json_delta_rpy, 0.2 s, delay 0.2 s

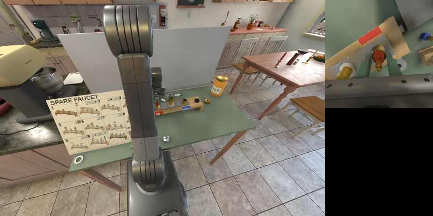R 476 -119 128, 0 0 -100, 45 89 0, 33. Base. Head -14 46. Camera -90 -19 662, 68 -16 -72, -24 -97 0

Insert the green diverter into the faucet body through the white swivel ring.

{"arm": {"position": {"x": -4.1, "y": 1.0, "z": 32.1}}}
